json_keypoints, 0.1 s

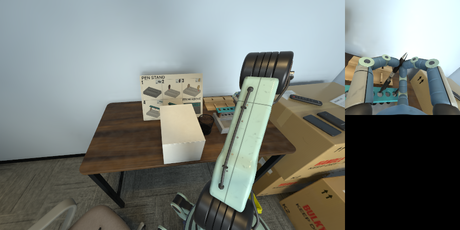R 34 -650 965, 42 -90 11, -91 -42 2, 5, tips 0 -16 132, 6 5 133, -6 5 132. Base. Head -58 42. Camera 32 139 1384, 40 -63 -67, -85 -53 0
{"arm": {"points": [-16.3, -541.5, 952.4, 45.2, -644.5, 965.2, 22.3, -655.0, 965.8], "thumb": [0.0, -16.1, 132.4], "index": [5.7, 5.1, 132.7], "middle": [-6.2, 5.1, 132.2]}, "base": [0.0, 0.0, 0.000], "head": [-1.010, 0.732]}

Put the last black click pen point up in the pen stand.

{"arm": {"points": [-15.9, -545.1, 941.0, 43.4, -649.0, 954.4, 25.2, -657.4, 955.1], "thumb": [0.0, -10.2, 129.1], "index": [-0.4, -0.5, 127.0], "middle": [0.0, 0.4, 126.7]}, "base": [0.1, 0.0, 0.000]}
